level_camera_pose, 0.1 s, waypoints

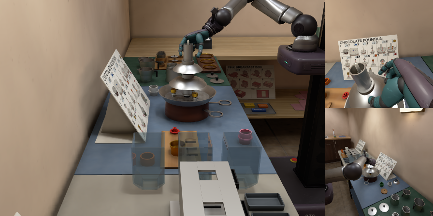R 113 377 1489, -20 72 -67, -96 -3 26, 40, tips 15 9 124, 15 84 125, 6 44 74, -10 40 66, -21 39 59. Base. Camera 642, 0 39 92, 100 1 0
R528594622480572433404497526040t500500500i500500500m500500500r500500500l500500500 B500500500

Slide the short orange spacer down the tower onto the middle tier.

R525581627480572433404497526040t500499500
